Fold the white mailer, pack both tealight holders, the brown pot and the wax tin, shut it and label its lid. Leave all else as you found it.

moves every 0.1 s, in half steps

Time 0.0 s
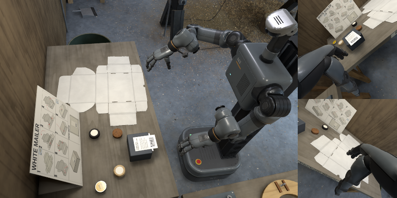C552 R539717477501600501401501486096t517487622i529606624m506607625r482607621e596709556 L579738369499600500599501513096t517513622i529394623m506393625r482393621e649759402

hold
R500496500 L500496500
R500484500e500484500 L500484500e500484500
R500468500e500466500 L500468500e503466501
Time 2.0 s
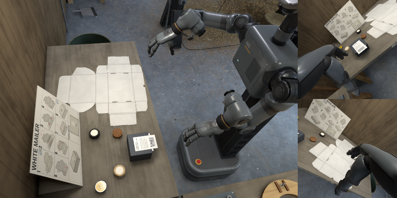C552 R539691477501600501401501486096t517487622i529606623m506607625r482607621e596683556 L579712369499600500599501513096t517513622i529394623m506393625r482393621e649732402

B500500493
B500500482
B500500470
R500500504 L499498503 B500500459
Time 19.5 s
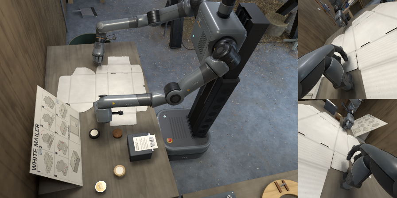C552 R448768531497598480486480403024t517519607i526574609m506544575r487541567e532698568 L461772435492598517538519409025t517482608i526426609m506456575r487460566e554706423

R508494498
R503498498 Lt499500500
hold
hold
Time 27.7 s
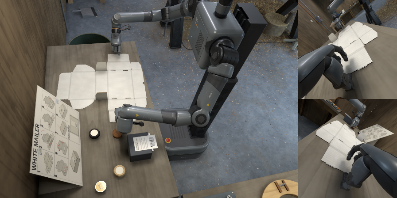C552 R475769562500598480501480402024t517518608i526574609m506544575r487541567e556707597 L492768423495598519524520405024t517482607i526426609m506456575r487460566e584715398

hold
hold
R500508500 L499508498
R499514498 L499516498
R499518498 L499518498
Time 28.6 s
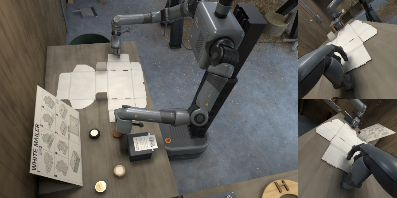C552 R475773559500598480501480402024t517518607i526574609m506544575r487541567e556709595 L492772424495598519524520405024t517482607i526426609m506456575r487460566e583716400

R503502477e504500502 L497504525t500500501
R502502485t500501500 L499504517
L500504512
hold
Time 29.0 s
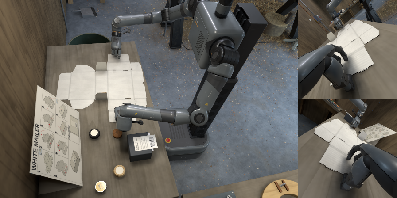C552 R476773557500598481500481402026t517517608i526574609m506544575r487541567e556709595 L491772427495598518524519405026t517483608i526426609m506456575r487460566e583716400

Lt500498500
R500502493t501503500 L499504510t500497500
R499496491 L499500510
R500490488t501504499 L498494513
R502484487 L497486514t500495499
R502478485t501506498 L498478515t501494498
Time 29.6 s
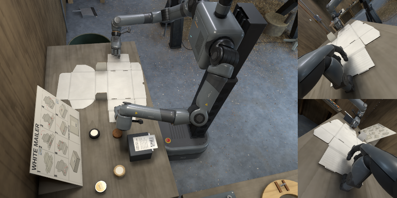C552 R476771557500598481500481402027t517515609i526574609m506544575r487541567e557708596 L491771427495598518524519405028t516486610i526426609m506456575r487460566e583716400

R503472482t502507498 L498472520t501492497
R503468477t502508497 L498470524
R501466471 L497466530t502490496
R503468466497500499500t502510496 L497466537t502489496
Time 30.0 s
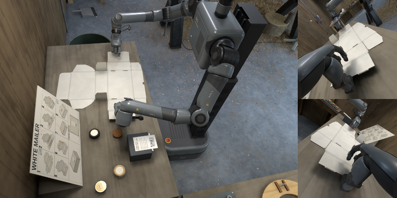C552 R476764555500598481500481402028t517515608i526574609m506544575r487541567e558707598 L491764429495598518524519405028t516486609i526426609m506456575r487460566e583715399

R506470459 L495470545t502489496
R506476456t501510497 L494478548t502489497
R504494467 L497494537t502491498
Rt502505500
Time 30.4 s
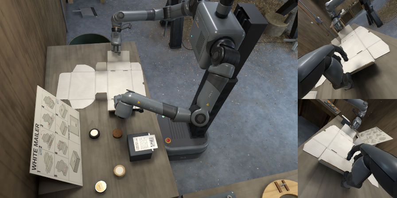C552 R477757548500598481501481402020t517523604i526574609m506544575r487541567e558707599 L490756435495598518524519405021t517478605i526426609m506456575r487460566e583715399

Rt501502501 Lt502496500
Rt501501502 Lt502498502
Rt501499503 Lt502500503
R501506486t501498504 L499508517t502502504
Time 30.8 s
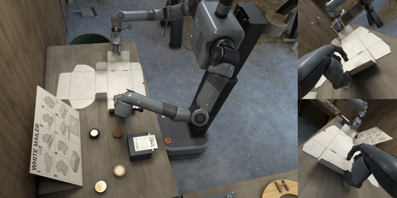C552 R477758548500598481501481402019t518523604i526574609m506544575r487541567e558707599 L490756436495598518524519405018t518476604i526426609m506456575r487460566e582715399

R503498470t501497504 L497500534t502503504
R506496456493500500500t500497505 L496498547507500500500t501503505
R506504452481500500500t500497504 L495506550518500503500t501504505
R506514452471500499500t500496504 L495514550527500507500t501505505
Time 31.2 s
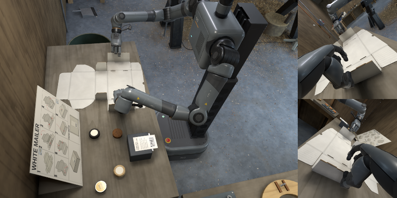C552 R478755540499597475501475403020t518522606i526574609m506544575r487541567e558708597 L489754444494597524523525406018t518476605i526426609m506456575r487460566e582717402

R506522452468500498500t499495504 L496524547532500506500t500507505
R506532452466500497500t499492505 L494530548535500507500t500508504
R504528453462500499500t499495502 L492524549536498509500
R508524463468502501500 L498522539530498507500t499502500
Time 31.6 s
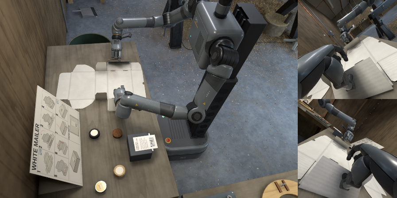C552 R479759530501588452500452412026t518516610i526574609m506544575r487541567e560715590 L488759454489588546521548415026t519484610i526426609m506456575r487460566e583722409

R505514481482502501500 L501514521516500504500t499500500
R500496507500500500500t500501499 L501498495500500500500t499499499
R494478536514500501500 L504478465486500497500
R491476559523500500500t500502498 L508476439476500496500t499498499
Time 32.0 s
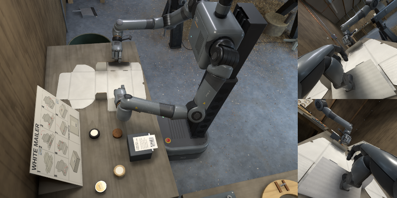C552 R479759530500586450500450414026t517516609i526574609m506544575r487541567e560715590 L488758454488586549521550416026t518483609i526426609m506456575r487460566e583722409

R492492575528500500500t500502498 L510492424473500493500t499498499
R507494570523498500500e506470541 L523494434477502493500
R544470546516494500500 L553470468484508496500t500499499
R579456522513492502500 L582458500489508497500
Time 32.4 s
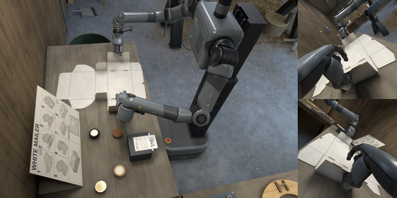C552 R481755544501594465502465406024t517518608i526574609m506544575r487541567e563709600 L494755441493594534521535408024t517482608i526426609m506456575r487460566e588718401

R603470508513494502500 L602468518489506497500
R605500500514496501500 L602496525487502498500
R589530493516498500500 L586530530484502496500
R561560489515500498500 L559560528485502495500
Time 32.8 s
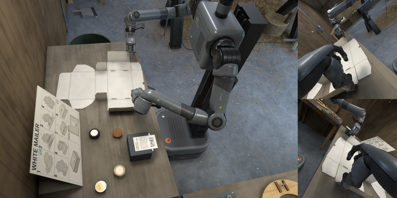C552 R503754545501597476505476403024t517518608i526574609m506544575r487541567e580707608 L515754445495597524519524405024t517482608i526426609m506456575r487460566e605718397

R529588490511500498500 L525586518491500496500
R508584493 L505582509
R501546497 L499546503
hold
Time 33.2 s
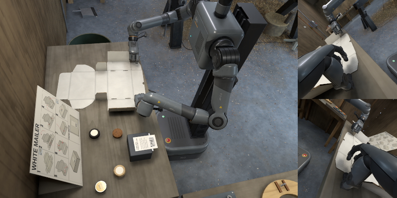C552 R507769543502598480505480402024t517518608i526574609m506544575r487541567e582710606 L518768448497598520519520404024t517482608i526426609m506456575r487460566e608720399

L503500501498500501500
hold
hold
R499508498 L499508498
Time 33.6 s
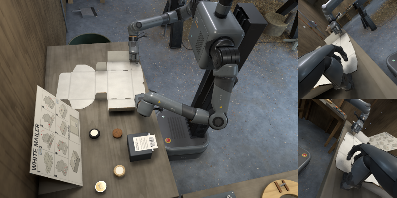C552 R507769543501598480505480402024t517518608i526574609m506544575r487541567e582710606 L518769448496598519519520404024t517482608i526426609m506456575r487460566e608720399

R500516496 L499516498500502500500
R501520495500502500500 L499518498
R503518493 L497516499
R503510486 L497510511
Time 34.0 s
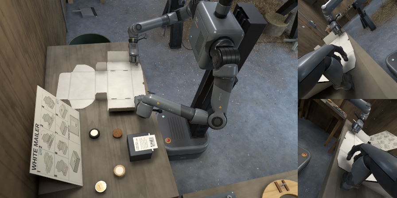C552 R507772543501598480504480402024t517518608i526574609m506544575r487541567e582711605 L518772447497598519518520404024t517482608i526426609m506456575r487460566e607721400

R504502479 L496504521
R503500475 L497502525
R503500477 L497500523
R501500486 L499500514
